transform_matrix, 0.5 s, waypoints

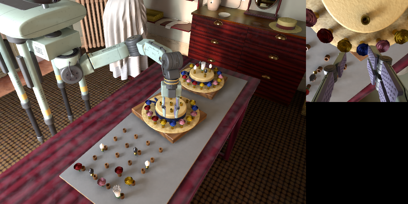R 778 86 947, 11 -13 -99, 81 58 1, 39. Base. Camera 1152 -604 1639, -44 64 -63, 82 57 1
matrix: -0.574 0.811 0.107 0.778 0.801 0.584 -0.133 0.086 -0.171 0.009 -0.985 0.947; gripper: 0.039
base: 0.000 0.000 0.000

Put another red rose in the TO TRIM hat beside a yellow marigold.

matrix: -0.618 0.778 0.111 0.757 0.767 0.628 -0.129 -0.095 -0.170 0.005 -0.985 0.931
